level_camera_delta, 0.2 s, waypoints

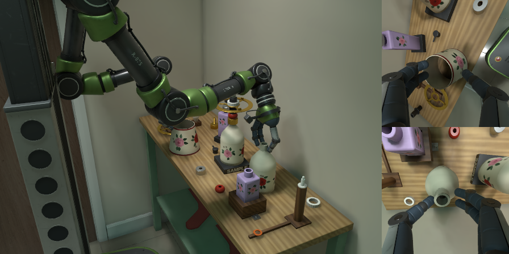R 235 619 1099, -2 100 4, -46 -4 89, 36, tips 0 -28 145, 12 25 147, -12 26 147. L -73 636 1348, 45 88 14, -70 45 -55, 62, tips 0 40 146, 12 -39 147, -12 -39 147. Base. Camera 792, -1 44 90, 100 3 0

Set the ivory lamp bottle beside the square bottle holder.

R498488499500500500551t500470499i500527500m500527500 L506495503488477498491t500491499i500506499m500506499 B500500500
